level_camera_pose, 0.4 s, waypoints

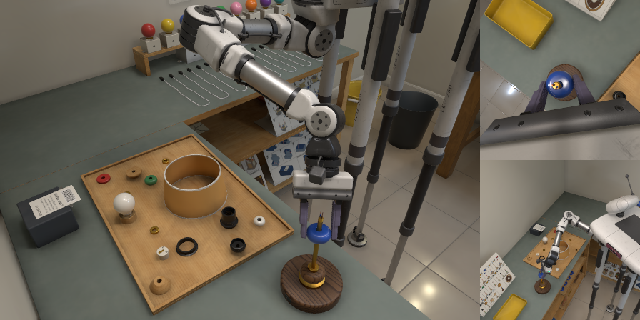R 144 580 505, -4 88 -48, -100 0 9, 49. Base. Camera 762, -2 61 79, 100 3 0
R536645376496588452400500509049 B500500500

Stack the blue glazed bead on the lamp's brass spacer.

R536655377494571430400500509043
